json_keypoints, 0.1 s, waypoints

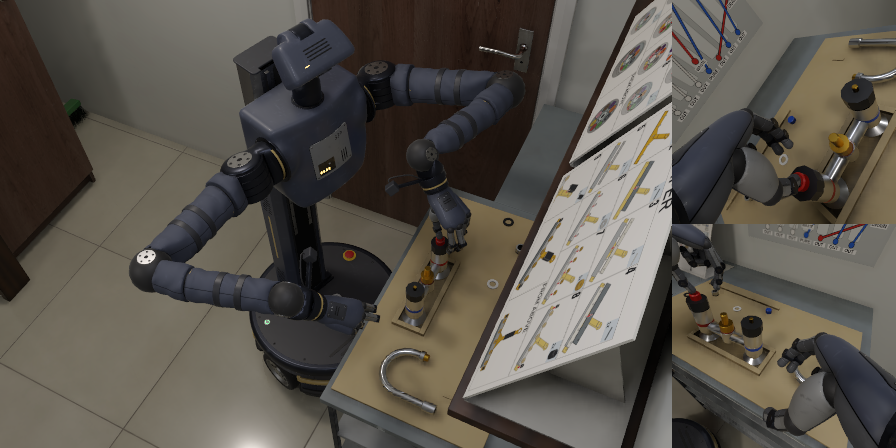R 456 -251 142, -23 45 -87, 88 47 1, 54, tips 15 12 124, 24 81 125, 7 81 125, -10 40 66, -22 39 59. L 479 24 157, 4 1 -100, -98 17 -4, 33, tips 15 -23 124, 24 -71 126, 7 -70 125, -10 -40 66, -21 -39 60. Base. Camera 1143 -833 1556, -49 40 -77, 69 73 -7
{"right": {"points": [483.0, -304.4, 245.9, 422.9, -268.5, 141.6, 488.3, -233.4, 142.4], "thumb": [15.3, 11.8, 124.2], "index": [23.8, 80.7, 125.2], "middle": [6.6, 81.3, 124.9], "ring": [-9.7, 40.3, 66.2], "little": [-21.6, 39.2, 59.0]}, "left": {"points": [473.9, 22.7, 276.9, 453.0, 28.6, 156.0, 504.8, 19.5, 158.0], "thumb": [14.6, -23.1, 124.3], "index": [24.2, -70.8, 125.6], "middle": [6.5, -70.5, 125.0], "ring": [-9.7, -40.0, 66.3], "little": [-21.1, -38.9, 59.8]}, "base": [0.0, 0.0, 0.000]}

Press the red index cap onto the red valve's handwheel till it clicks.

{"right": {"points": [486.5, -304.2, 244.7, 425.9, -268.4, 140.6, 491.5, -233.1, 141.2], "thumb": [15.4, 11.9, 124.2], "index": [23.7, 80.7, 125.2], "ring": [-9.8, 40.4, 65.7], "little": [-21.2, 39.3, 58.1]}, "left": {"points": [470.1, 24.1, 279.3, 450.8, 30.6, 158.3, 501.7, 22.6, 160.7], "thumb": [14.7, -24.7, 124.8], "index": [24.2, -70.9, 125.6], "middle": [6.5, -71.3, 124.9], "ring": [-9.8, -39.9, 66.2], "little": [-20.8, -38.8, 59.8]}, "base": [0.8, 0.0, -0.001]}
